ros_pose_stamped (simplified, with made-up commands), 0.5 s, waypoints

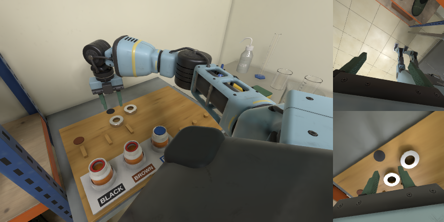R 603 -367 71, -2 1 -100, -59 -80 1, 50. L 261 344 294, 0 0 -100, 0 -100 0, 110. Base. Head -56 40. Camera 142 -71 453, 43 -64 -64, -83 -55 0
right_pose: {position: {x: 0.6029, y: -0.3665, z: 0.0713}, orientation: {x: -0.950, y: 0.313, z: 0.009, w: 0.000}}
right_gripper: {position: 0.0498}
left_pose: {position: {x: 0.2610, y: 0.3444, z: 0.2942}, orientation: {x: -1.000, y: 0.000, z: 0.000, w: 0.001}}
left_gripper: {position: 0.1100}
base: {forward: 0.0000, left: 0.0000, turn_left: 0.000}
head: {pan: -0.983, tilt: 0.693}

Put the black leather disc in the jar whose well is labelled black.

right_pose: {position: {x: 0.6411, y: -0.3697, z: 0.0601}, orientation: {x: -0.950, y: 0.313, z: 0.004, w: -0.001}}
left_pose: {position: {x: 0.2610, y: 0.3445, z: 0.2941}, orientation: {x: -1.000, y: 0.000, z: 0.000, w: 0.000}}
base: {forward: -0.0001, left: 0.0000, turn_left: 0.000}
